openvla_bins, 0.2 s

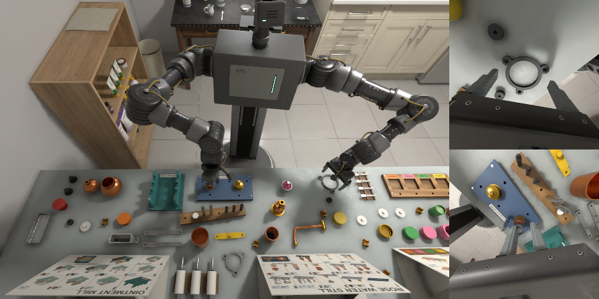R -43 126 989, 0 54 84, -41 77 -50, 27. L 529 145 1158, -1 54 84, -51 -73 47, 104. Base. Camera 1090, 1 -54 -84

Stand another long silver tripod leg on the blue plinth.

123 154 106 129 137 144 64 128 128 128 128 128 128 240 128 128 128
